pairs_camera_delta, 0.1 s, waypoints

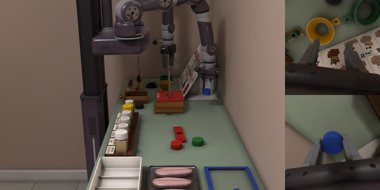R 332 -19 1838, 2 95 30, -82 -16 56, 45. L 155 -181 2167, 3 95 30, 63 -25 74, 58. Base. Camera 649, -3 -95 -31

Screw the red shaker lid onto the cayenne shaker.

R: position x=+1 y=-1 z=+1 rotation rx=-0.1 ry=+0.6 rz=+0.3 grip=-10 | L: position x=+0 y=+0 z=+1 | base forward=-7 left=-17 turn_left=+0.0
